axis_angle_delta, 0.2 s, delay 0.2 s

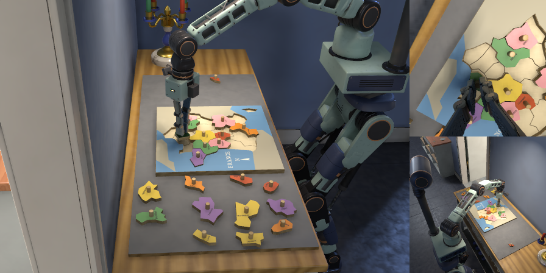R 643 262 875, 1 0 -100, -64 -77 0, 10. Base. Camera 692 1477 1650, -8 -83 -55, -100 8 3

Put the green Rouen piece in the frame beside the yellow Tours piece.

position: 0.0 0.0 -1.1; gripper: 0.0
